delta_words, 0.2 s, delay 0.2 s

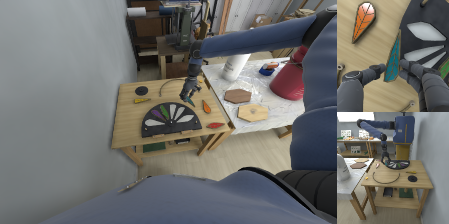R 147 637 602, -2 100 0, -79 -2 -61, 33, tips 0 -29 176, 15 26 178, -15 27 178. Base. Head -4 54. Camera 724, 0 81 59, 100 0 0

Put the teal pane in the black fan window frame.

R left 34 down 1 near 47 cw 37 close 15t500521493i500486496m500484495 B500500500
